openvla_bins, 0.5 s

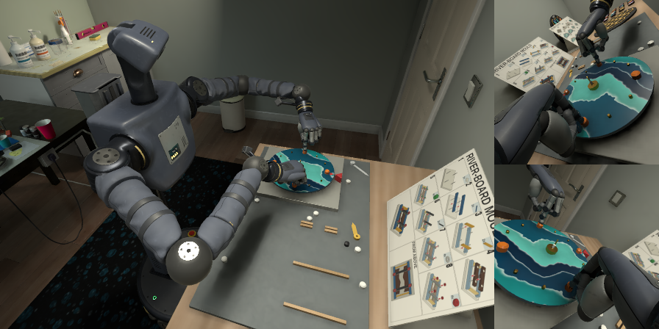R 159 60 954, 29 58 76, 83 -54 10, 0, tips 21 44 80, 17 49 125, 6 44 75, -10 40 66, -23 39 60. L 229 -66 1100, 4 93 37, -17 -36 92, 0, tips 21 -44 81, 17 -48 124, 6 -43 75, -10 -40 67, -22 -39 59. Base. Camera 742, -5 -77 -64

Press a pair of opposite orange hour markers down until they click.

138 106 118 128 128 128 0 128 128 128 129 124 127 128 128 128 128 128 128 128 128 128 115 114 109 128 128 128 0 128 128 128 128 129 129 128 128 128 128 128 128 128 128 128 128 128 128
